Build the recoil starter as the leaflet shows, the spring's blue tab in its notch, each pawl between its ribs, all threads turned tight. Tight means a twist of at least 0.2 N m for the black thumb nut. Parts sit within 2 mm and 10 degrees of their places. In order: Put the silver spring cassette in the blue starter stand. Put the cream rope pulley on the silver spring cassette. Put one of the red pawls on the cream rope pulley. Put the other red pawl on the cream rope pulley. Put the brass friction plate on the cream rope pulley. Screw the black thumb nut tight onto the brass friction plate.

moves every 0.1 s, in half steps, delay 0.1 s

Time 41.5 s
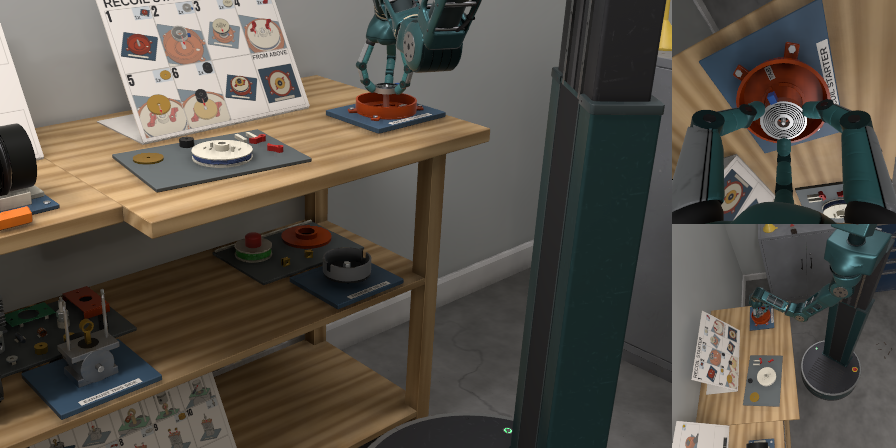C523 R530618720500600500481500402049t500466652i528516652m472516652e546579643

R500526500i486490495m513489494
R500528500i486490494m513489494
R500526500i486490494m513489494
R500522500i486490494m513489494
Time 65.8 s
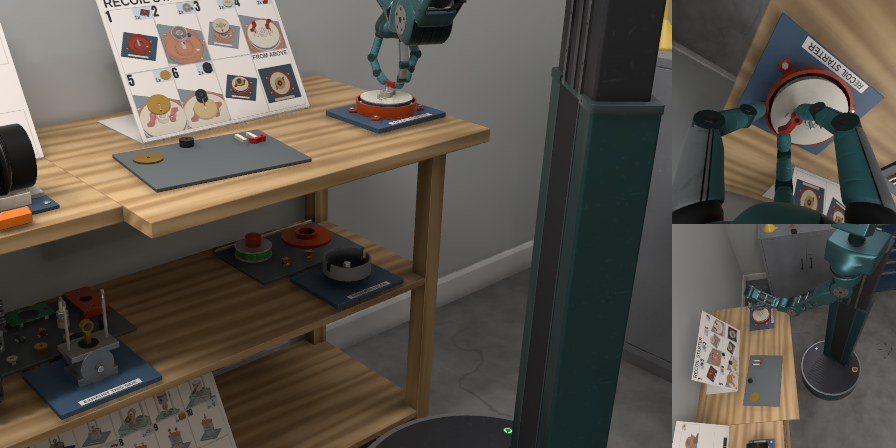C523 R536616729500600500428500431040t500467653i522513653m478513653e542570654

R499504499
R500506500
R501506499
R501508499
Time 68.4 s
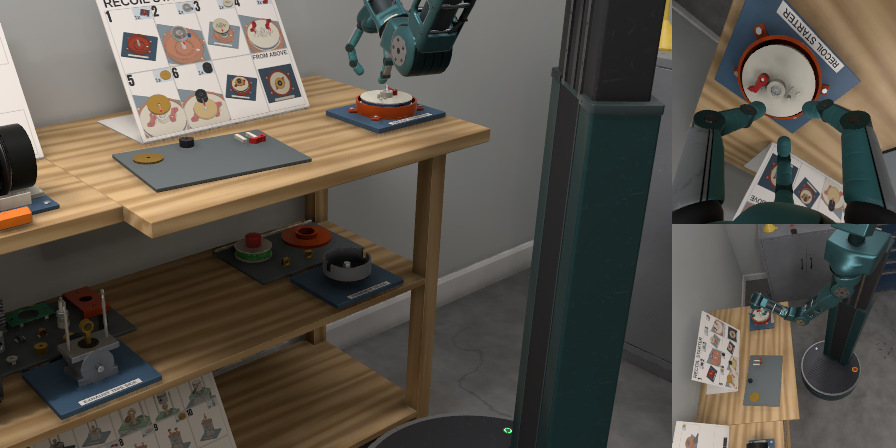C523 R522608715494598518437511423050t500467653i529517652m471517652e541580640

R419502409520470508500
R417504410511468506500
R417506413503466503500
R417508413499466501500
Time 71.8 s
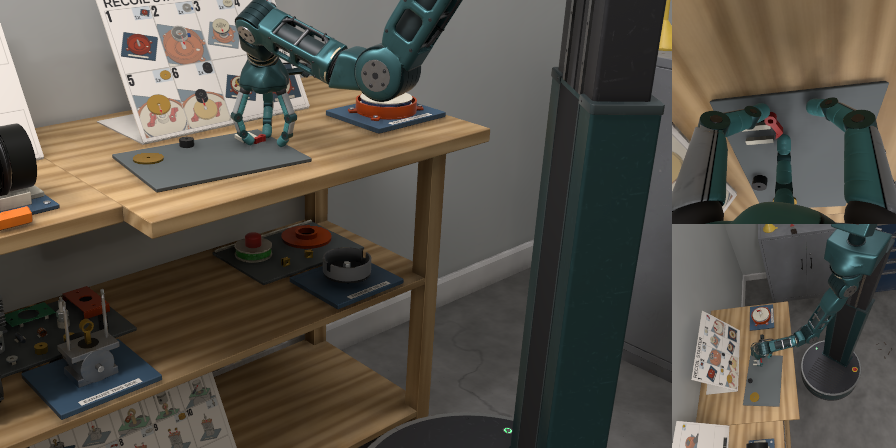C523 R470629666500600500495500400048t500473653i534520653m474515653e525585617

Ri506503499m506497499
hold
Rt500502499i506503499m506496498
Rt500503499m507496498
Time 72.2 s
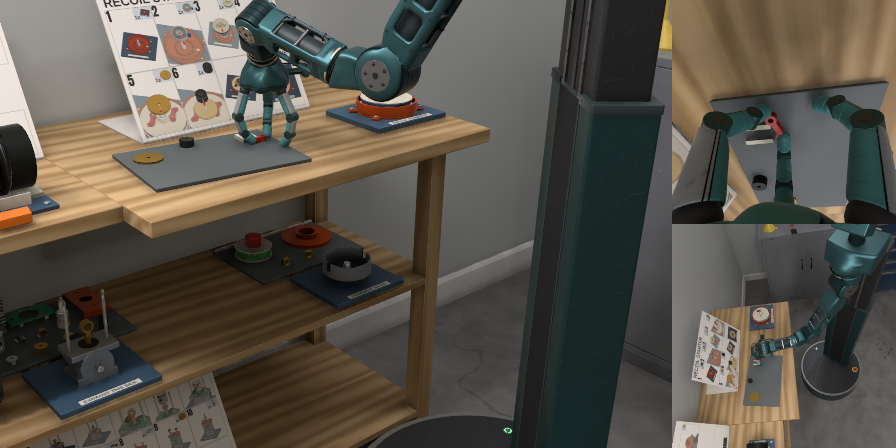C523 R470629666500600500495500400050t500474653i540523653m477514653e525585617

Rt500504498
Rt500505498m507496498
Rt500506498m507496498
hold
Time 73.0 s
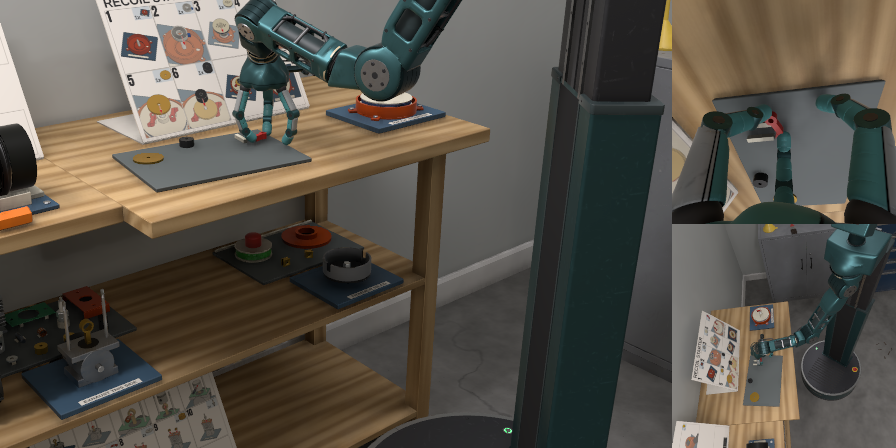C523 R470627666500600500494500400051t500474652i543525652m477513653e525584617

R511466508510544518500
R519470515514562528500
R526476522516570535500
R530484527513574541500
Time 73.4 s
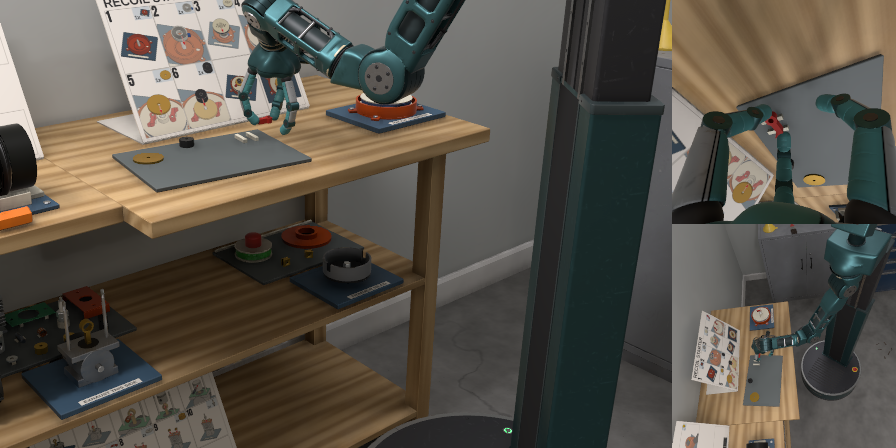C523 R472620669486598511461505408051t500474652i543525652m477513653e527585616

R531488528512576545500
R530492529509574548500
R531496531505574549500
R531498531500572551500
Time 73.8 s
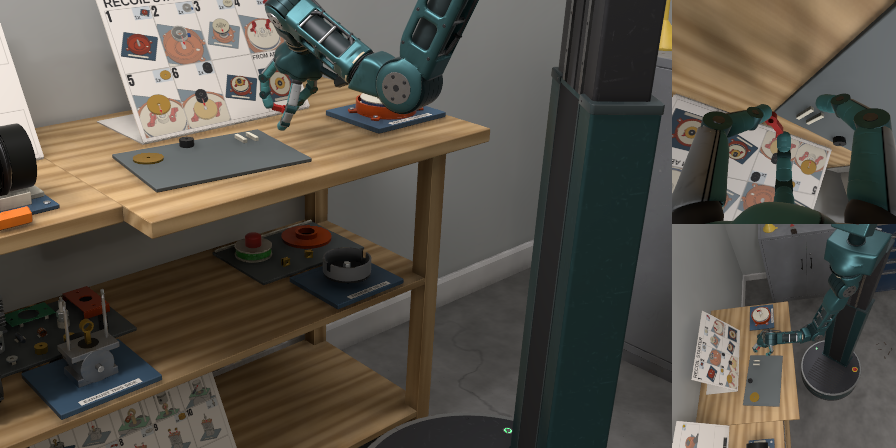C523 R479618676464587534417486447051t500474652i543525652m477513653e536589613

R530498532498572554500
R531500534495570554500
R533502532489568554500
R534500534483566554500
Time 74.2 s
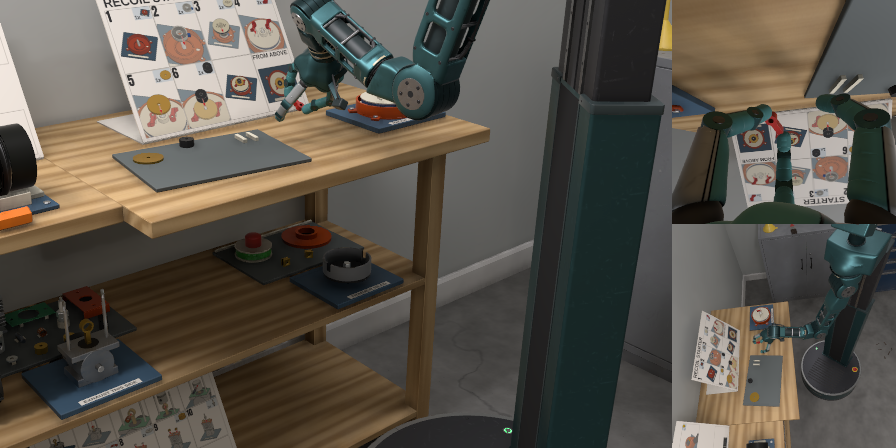C523 R484617683455574550411455487051t500474652i543525652m477513653e541591612

R534498534478566554500
R536496535472566551500
R537496534468566550500
R538494535465566550500
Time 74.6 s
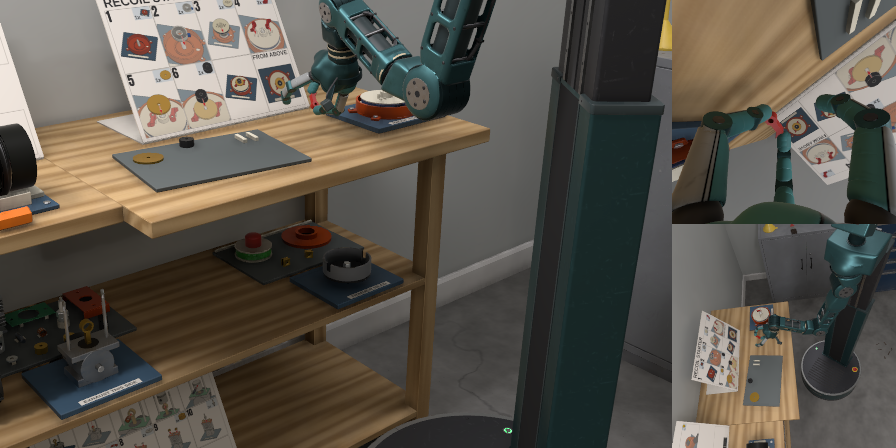C523 R492617690455566560440428534051t500474652i543525652m477513653e545592614

R540494534465566550500
R538494532465566550500
R538494529465566547500
R538492529461566543500
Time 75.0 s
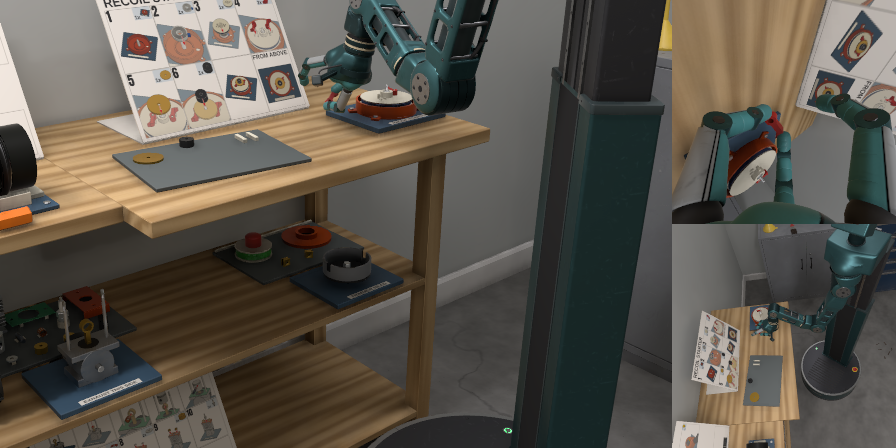C523 R500616697462567564492429570051t500474652i543525652m477513653e548591618

R538490529456566539500
R538488529452568534500
R538490529451568530500
R538488529452570526500
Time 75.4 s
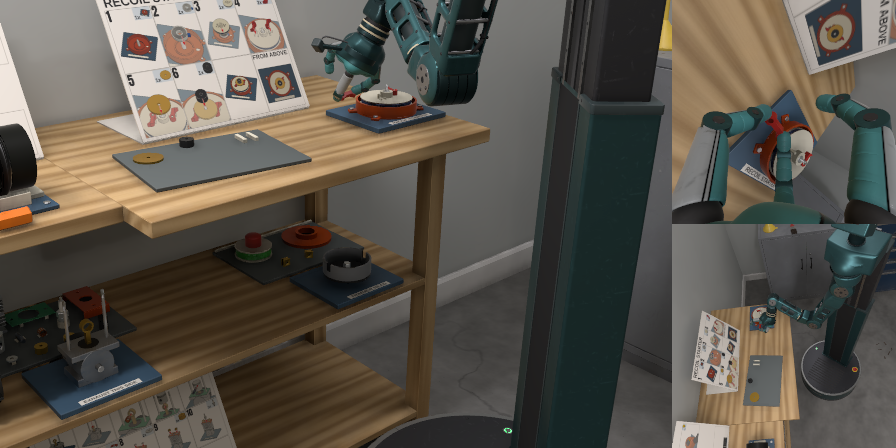C523 R508614703472577557546458579051t500474652i543525652m477513653e551589625

R537488528452570520500
R537490528452572517500
R538492529453574513500
R540494528455576509500
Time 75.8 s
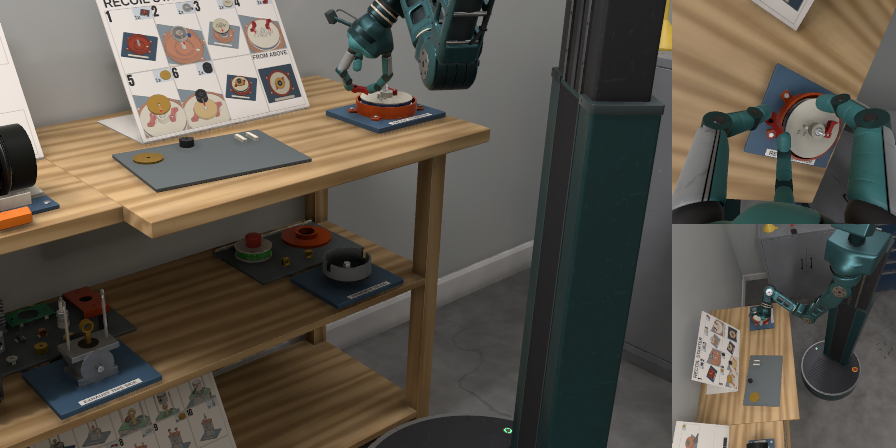C523 R517612708485591539585492553051t500474652i543525652m477513653e552585635

R538496529456576505500
R538500529459574502500
R537502528463570500500
R531506525472560497500
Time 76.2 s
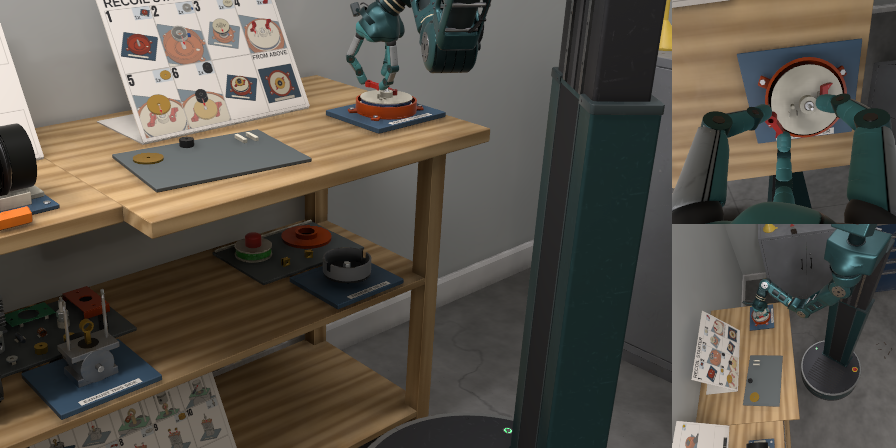C523 R525612714496599514600504502051t500474652i543525652m477513653e553580644

R524512521479548496500
R516516513486534497500
R510518507494522497500
R506512503
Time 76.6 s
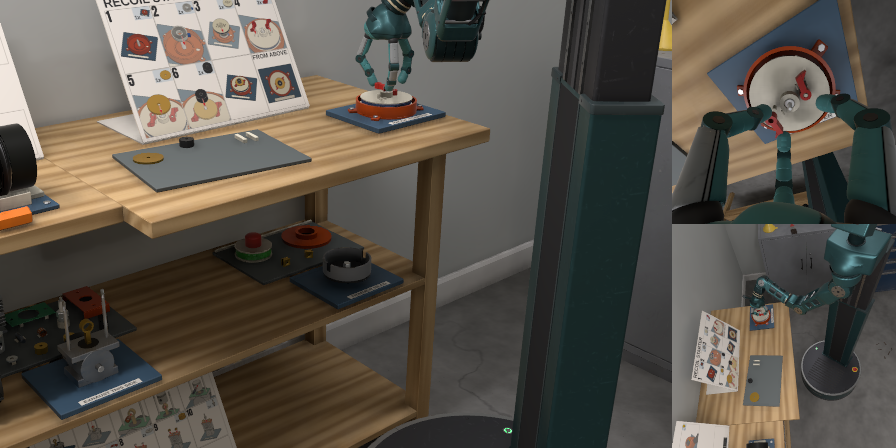C523 R530615717500600499595500470051t500474652i543525652m477513653e554576649

hold
R500500500501500501500
hold
hold
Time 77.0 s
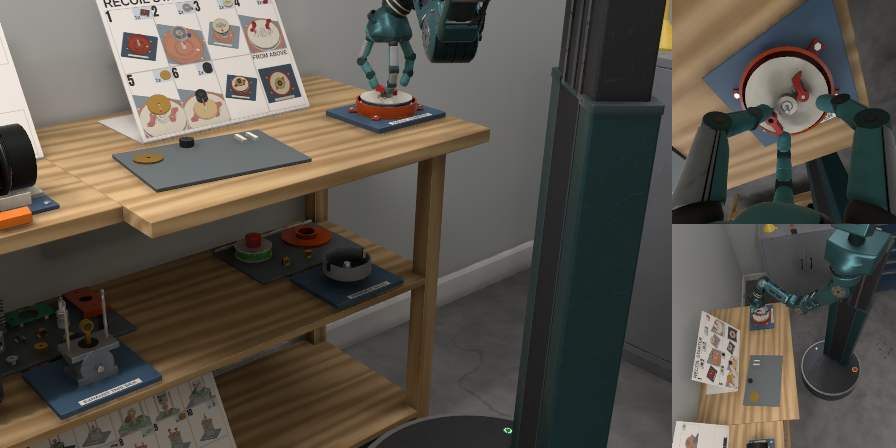C523 R530616717500600500595500468051t500474652i543525652m477513653e554577649

R500502500500498500500
R500504500500496500500
R499506501
R499506501
R500508500
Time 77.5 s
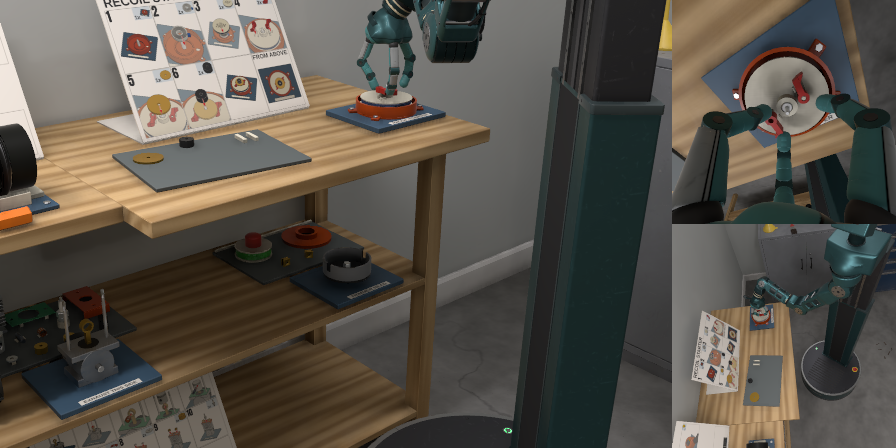C523 R530617717500600500595500469051t500474652i543525652m477513653e554577649

R500510497
R500510497
R500508500
R500506500
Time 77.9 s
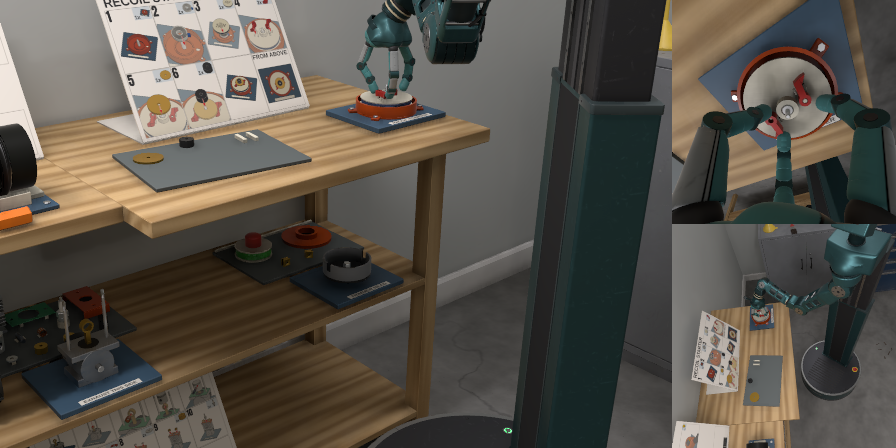C523 R530618717500600500595500469051t500474652i543525652m477513653e554577648

R500506500
hold
hold
hold
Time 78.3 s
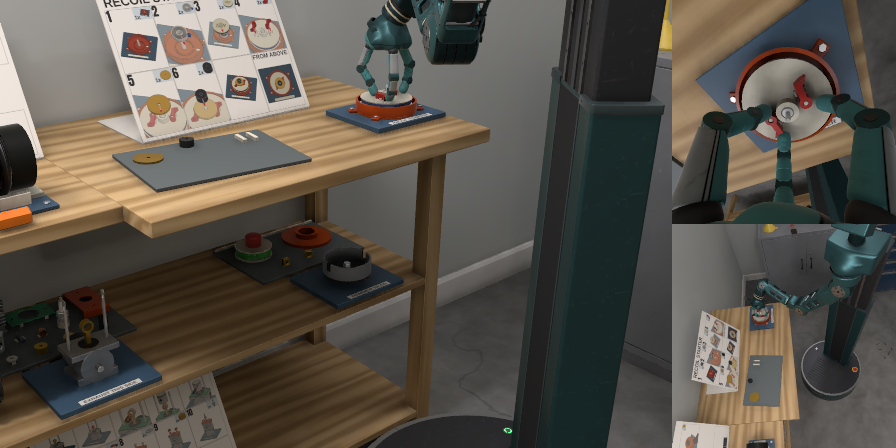C523 R530620717500600500595500469051t500474652i543525652m477513653e554577648

Rt500500501m501499499
R500500500500498500500t500499500m501500500
Ri501501500m499500500
R500498500500500500500t500499499i502501500m499501500
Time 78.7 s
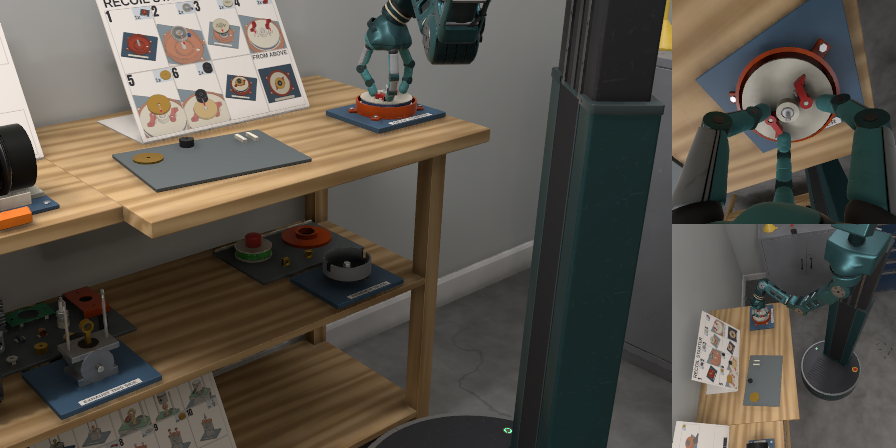C523 R530620717500600500595500470053t500473653i543525652m477513654e554577648

R500494500t500498500i503502500m498501500
R500488500t500497500i503502500m497501500
R500478500t500488500i507504500m490506499
R500472500t500483500i510506500m484509499
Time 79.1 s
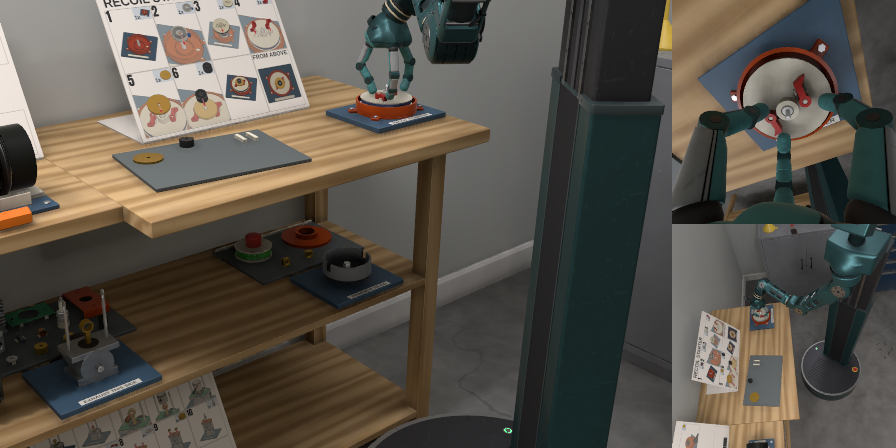C523 R530618717500600500595500470058t500470653i546527652m474515654e554577648

R500468500i508504500
R500468500i503502500
R500480500i499499500m497502500
R500492500t500499500i497498500
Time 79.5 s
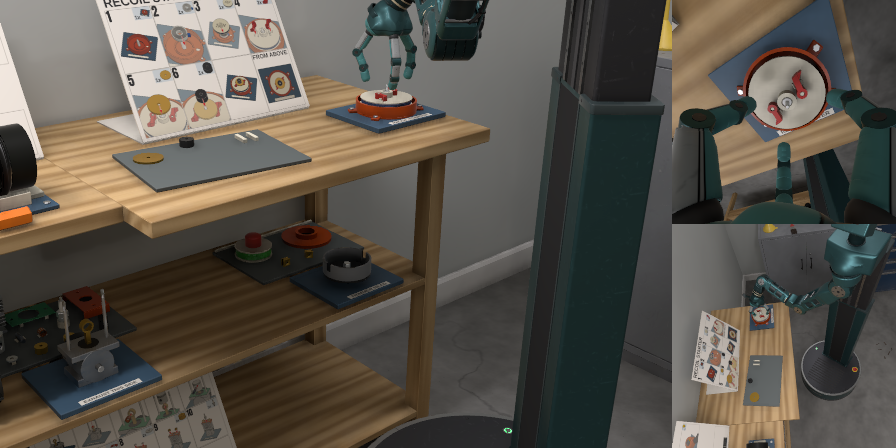C523 R530612717500600500595500470086t500455653i554531652m460523653e554576650

Ri496498500
Ri496498500
Ri496498500
Rt500496501i499500501m498501501
Rt500486503i507504502m488507502
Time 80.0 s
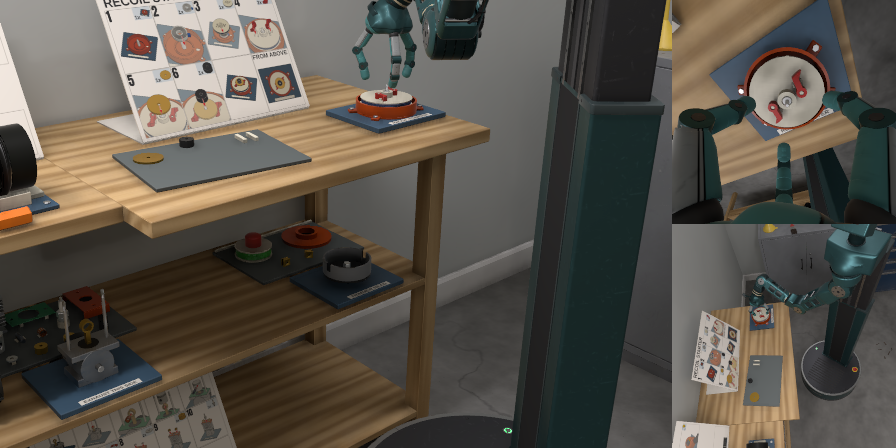C523 R530611717500600500595500470083t500454653i550529652m460523653e554576650

Rt500475503i517510502m477513502
Rt500470499i521512499m473516499
Rt500476497i517510498m478513497
Rt500485497
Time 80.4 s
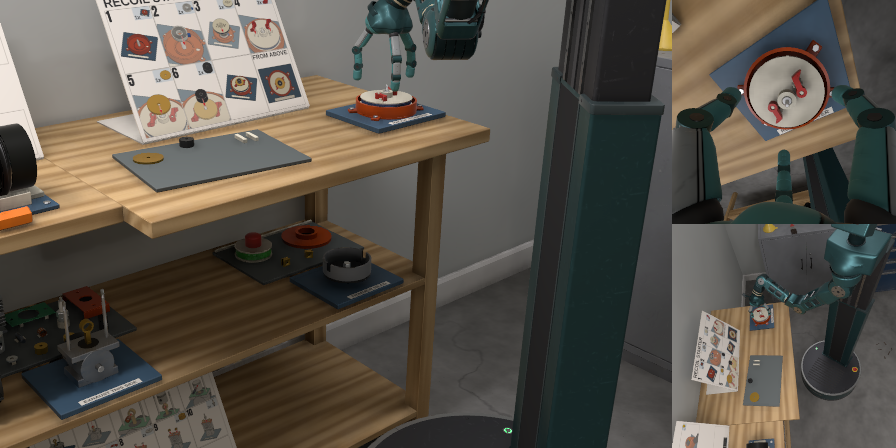C523 R530611717500600500595500470125t500431656i564537654m440535655e554576650

Rt500494499i504502499
Rt500497500
Rt500499500
R494498494t500513500i495497500m505497500
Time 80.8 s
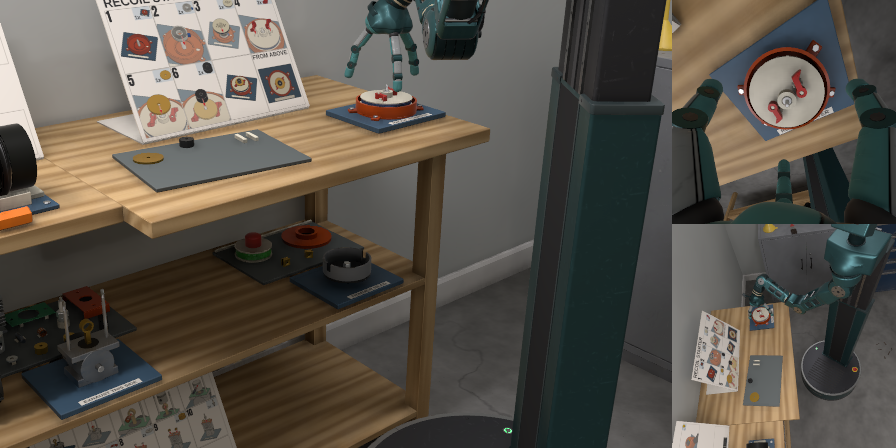C523 R530611717500600500595500470148t500416653i573542652m428542652e554576650

R484492487t500513500i490494500m510494500
R469488475503500500500i490494500m510494500
R449490461507498501500t500506499i490494500m510494500
R432494447511496506500t500505500i490494500m510494500
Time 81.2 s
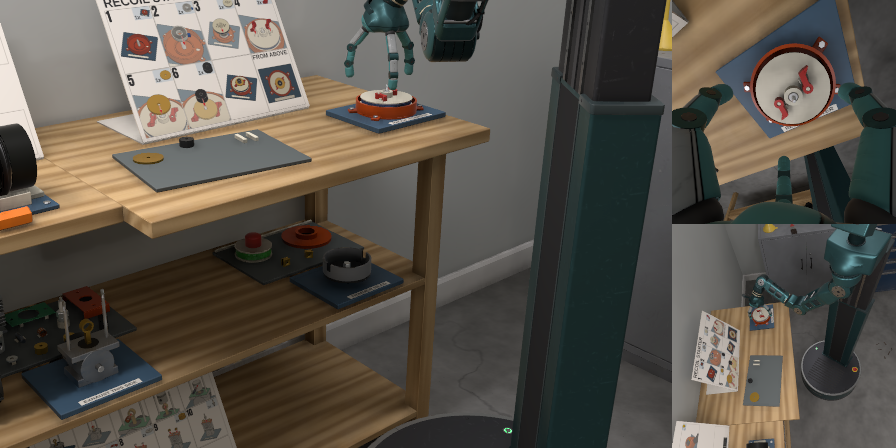C523 R526610714500600501595501470128t500428653i563536653m438536653e552578646

R417496433517496508500t500505500i490494500m510494500
R410498426521494513500t500505500i490494500m510494500
R406500424521492515500t500506500i490494500m510494500
R407502426520492517500t500507500i490494500m510494500
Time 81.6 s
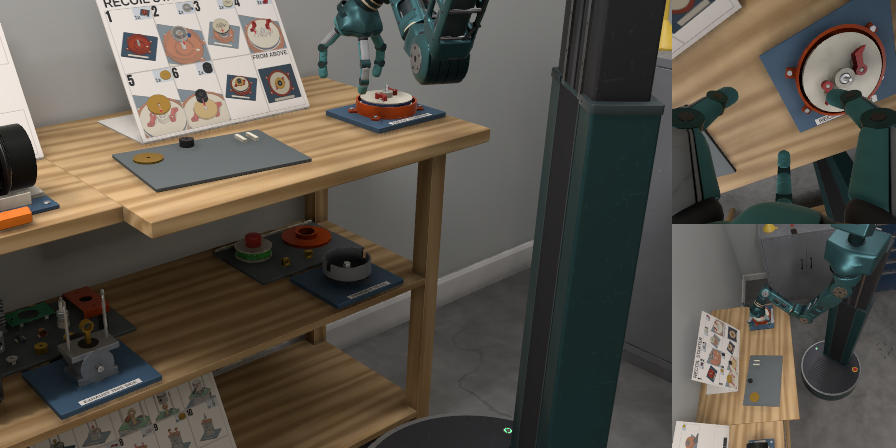C523 R510609702494599512596509473108t500434653i553531653m448530653e548585635

R407502426517492517500t500508500i490494500m510494500
R406504424511492517500t500509499i490494497m510494496
R406504427506492514500t500509500i490494493m510494492
R405506426500490511500t500509500i490494490m509495490
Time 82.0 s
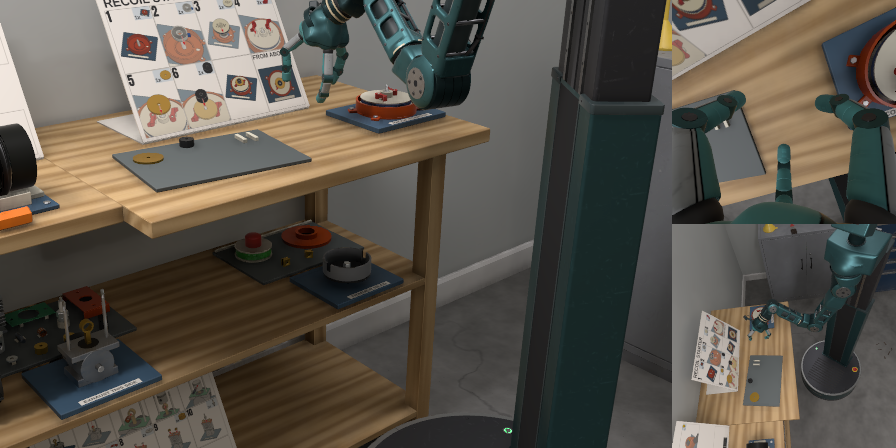C523 R490609687482595524595523481084t500443653i541524652m460523652e547590620

R406506427497490509500t500510499i495497493m505497493
R406508427494490509500t500512493i497498495m502499496
R405508429493490510500t500512489
R405508429493490510500t500503500i496498498m504498498
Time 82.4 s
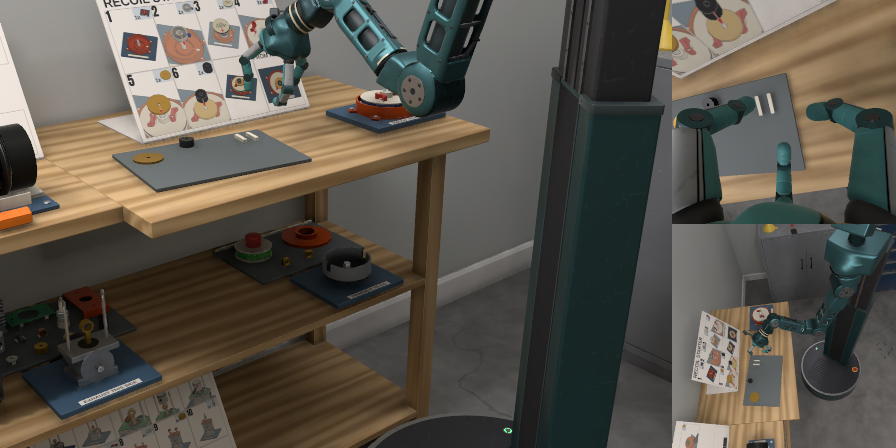C523 R470611672474594521595529487061t500456651i532518643m468518642e543591615

R406508427493490510500t500499501i501500500m500500499
R406510427493490510500t500502497m499500500
R406512427493492507500t500505496i497498499m503498499
R409512430496492507500t500502496i501500500m499501501
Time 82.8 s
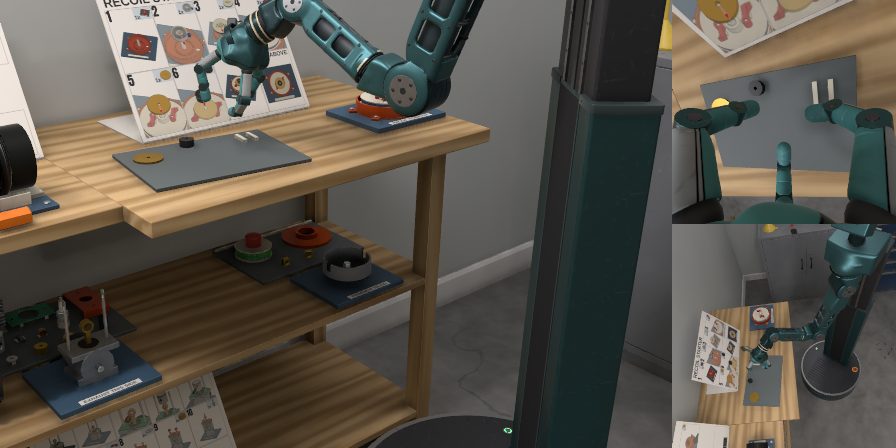C523 R450613657467593515594534492057t500461647i531518642m470518641e536590613

R413512434497494506500t500500498
R423512441499496504500t500500498
R437512452500496503500
R454514464
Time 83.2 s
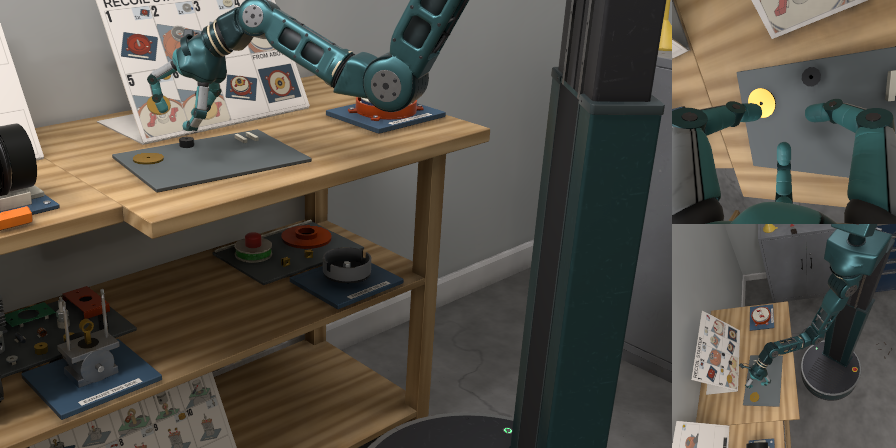C523 R432615643464592511593537495055t500464642i531518642m469518642e527587611

R470514476
R484510487
R494506494
hold
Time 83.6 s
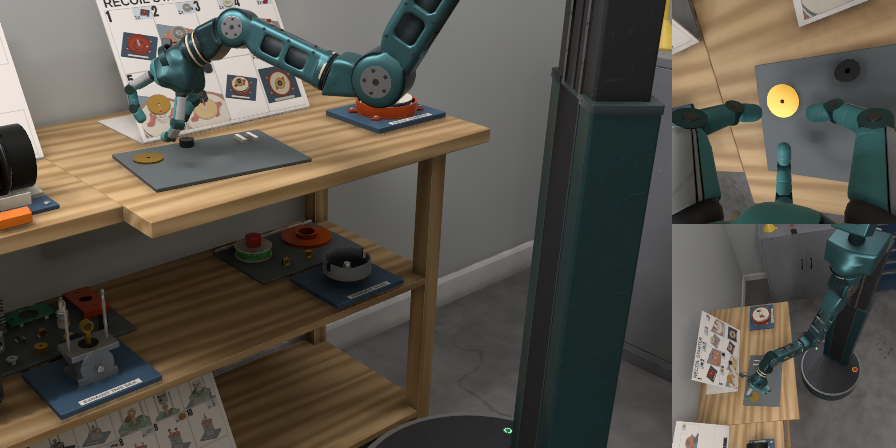C523 R424618637463592511593537496055t500464642i531518642m469518642e523585609

hold
R492508503499500493500
R484516504497500486500
R477524506493500476500
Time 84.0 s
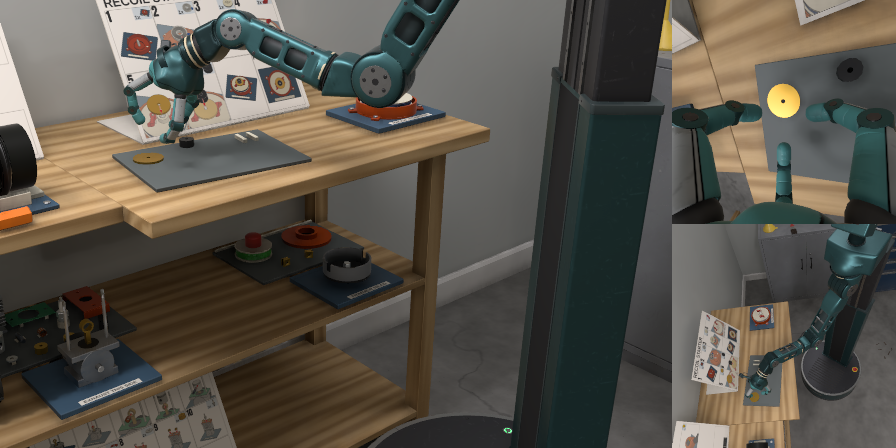C523 R424619637464593511593536496055t500464642i531518642m469518642e522585610

R476530507491500469500
R475532509490500465500
R479536507488500463500
R487536504490500470500
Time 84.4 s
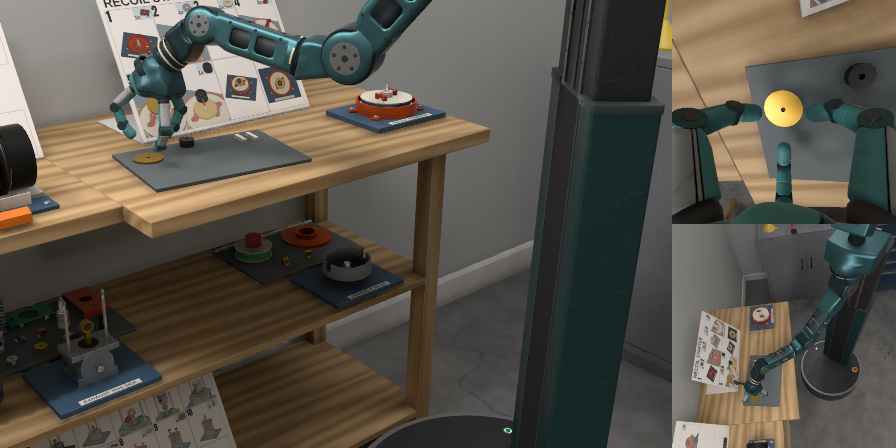C523 R419625639484599505599516495056t500464642i531518642m469518642e509575614

R494534503494500480500
R500530500
R500520500
R501512499500500500500
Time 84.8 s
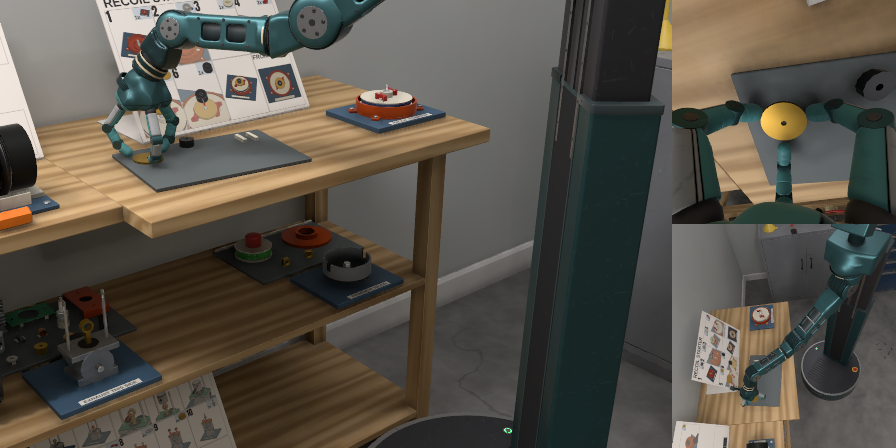C523 R418632639500600500600500494056t500464642i531518642m469518642e497563618

hold
hold
Rt500502498i498499496m503499496
Rt500505495i496498495m504497495
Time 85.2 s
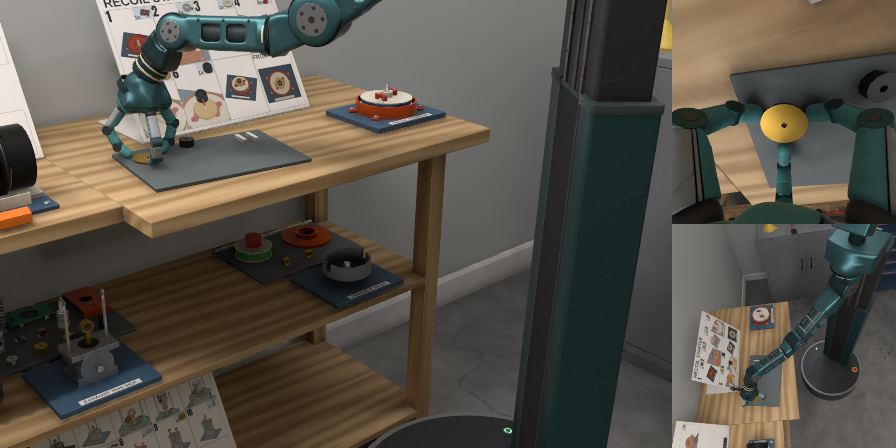C523 R418632639500600500600500494055t500464641i531518641m468518642e497563618

Rt500504496i499500500m501500500
R503506500t500503499i496498500m504498500
hold
Ri496497499m505497499
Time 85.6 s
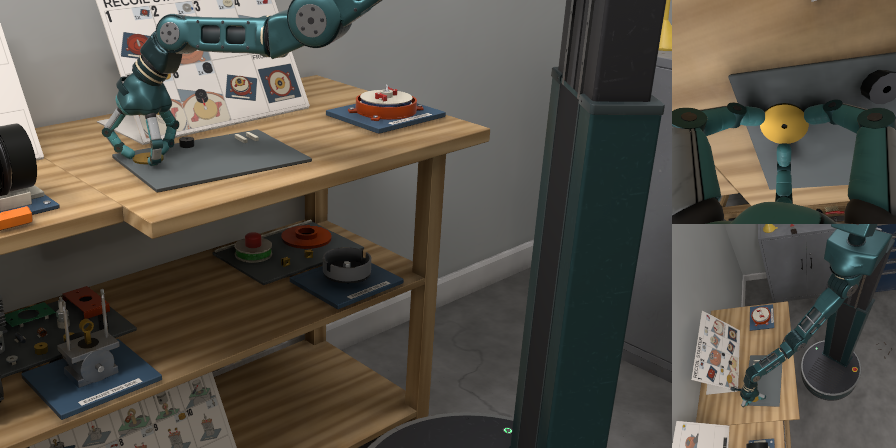C523 R418633639500600500600500494049t500468637i529517639m471517639e497563618

R500506500t500502500m504498499
Rt500502499
R501508499m503498499
Ri497498499
hold
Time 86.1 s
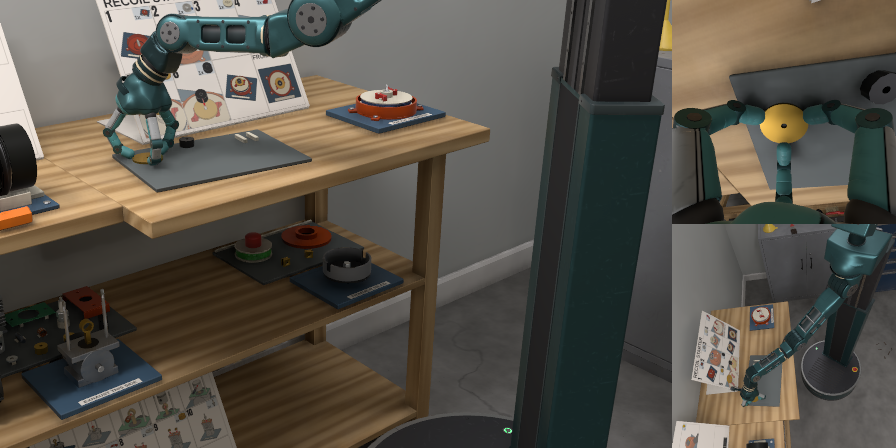C523 R418633639500600500600500494048t500468638i528516639m472516639e497563618

hold
R503500500
R503494500
R500486500
R500478500t500504498i497497498m503497498
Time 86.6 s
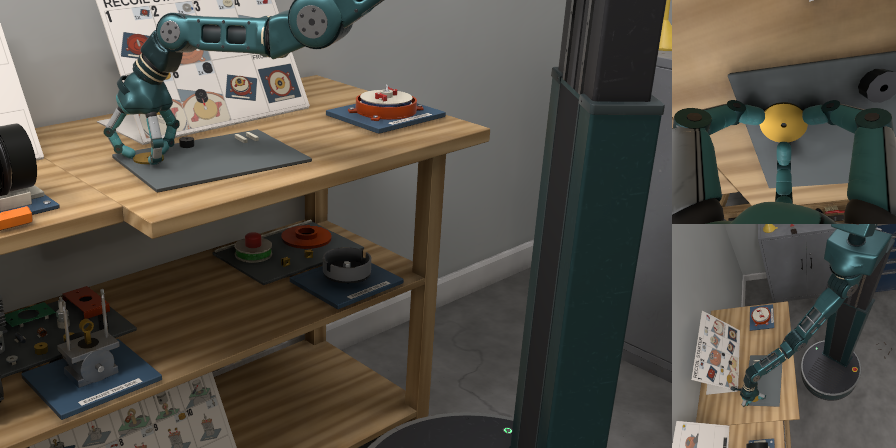C523 R418632639500600500600500494047t500468638i528516639m472516639e497563618

R507468504i496497497m504497497
R516462510500500503500t500505497i495496497m505496497
R530454524501500507500i495496497m506495497
R551450536504500510500t500506497i494495497m507495497
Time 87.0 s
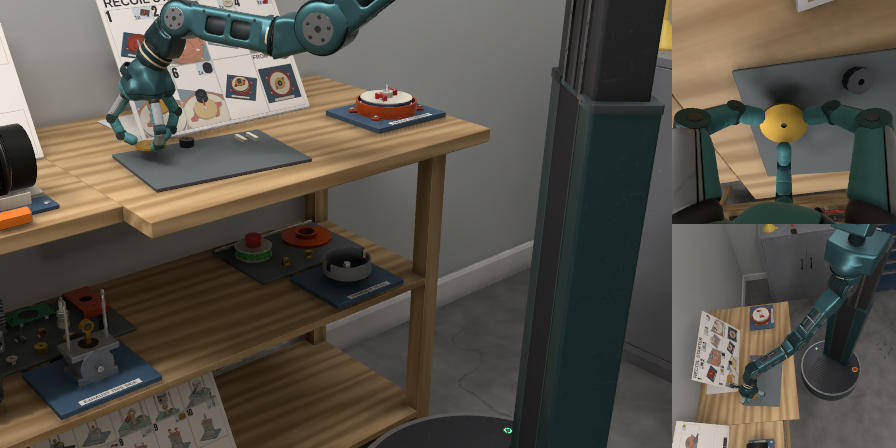C523 R420626641499600500600501494047t500468638i528516639m472516639e500566618

R574450550507502515500t500507497i493495496m508494496
R587454560509502520500i492494496m508494496
R595462566513502521500t500508496i492494495m509493495
R595468569514502520500i491493495m510493495
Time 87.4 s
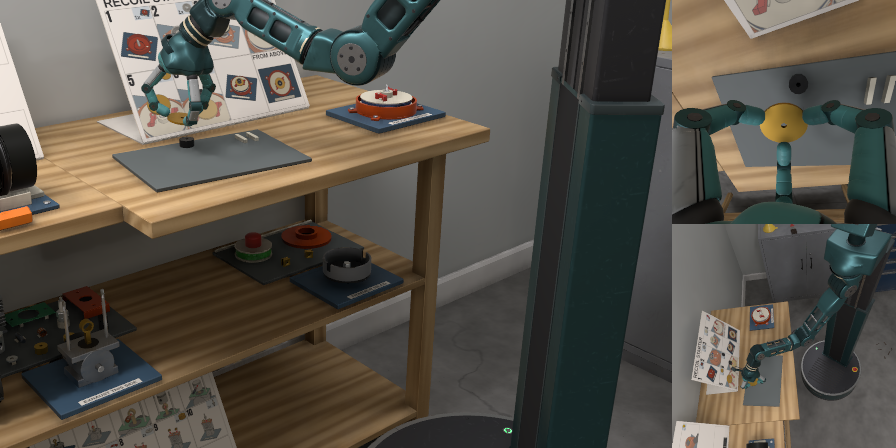C523 R435616651486599506599514494047t500468638i528516639m472516639e515578618

R597476570516502518500t500509496i490493495m511492495
R597480570516502515500i489492495m511492494
R597484570513504510500t500510495i489492494m512491493
R597484570513504504500t500511494i488491493m513491492
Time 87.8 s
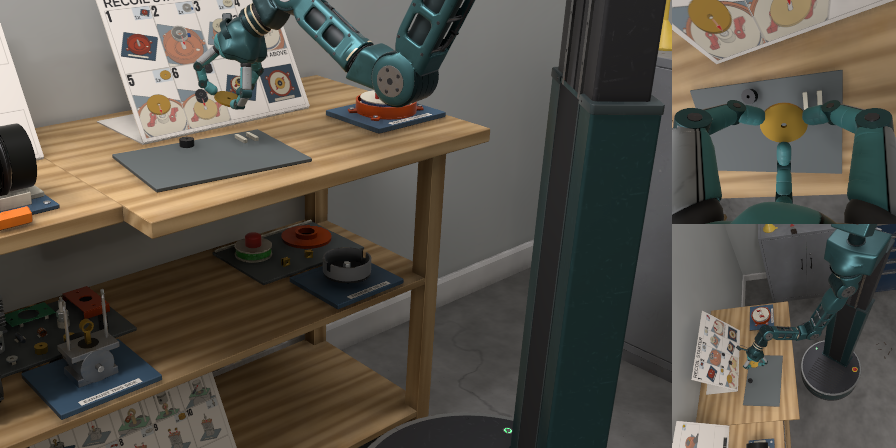C523 R455611666474595517596528494047t500468638i527516639m472516639e533587618

R595486571510504499500i487491492m513490492
R594488570507504493500t500512494i487490492m514490492
R594492570504504490500t500513494i486490492m515489491
R595494571503504489500t500513493i485489491m516489490
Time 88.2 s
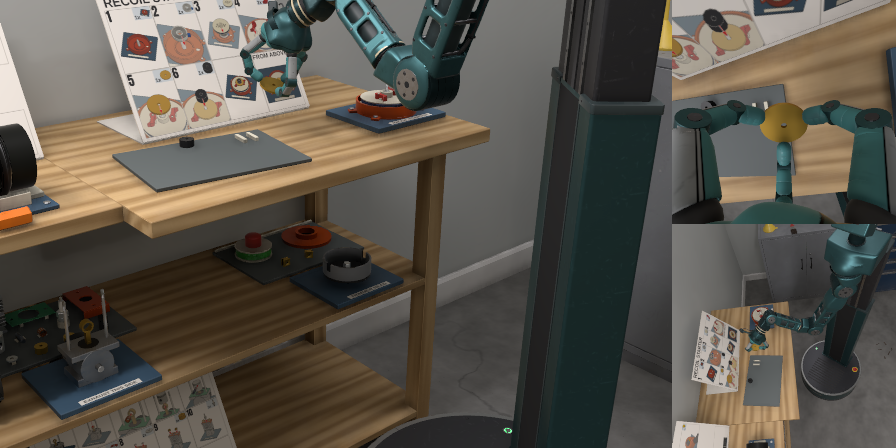C523 R475608681476594523596527494047t500468638i527516639m472516639e542589619

R597494573498504487500i485489491m516489490
R595496571491504483500t500514493i485489491m516488490
R594498573487504482500i485489491m516488490
R595502574484504482500i485489491m516488490
